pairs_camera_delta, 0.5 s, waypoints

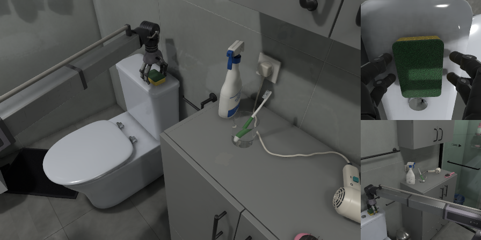R -128 -220 1390, 3 72 69, -78 45 -44, 84, tips 18 -50 147, 18 50 147, -18 50 147, -18 -50 147. Camera 1594, -2 -73 -69

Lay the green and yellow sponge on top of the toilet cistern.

position x=-1 y=-19 z=-18 grip=+1 thumb thumb_x=+0 thumb_y=+0 thumb_z=+0 index index_x=+0 index_y=+0 index_z=+0 middle middle_x=+0 middle_y=+0 middle_z=+0 ring ring_x=+0 ring_y=+0 ring_z=+0
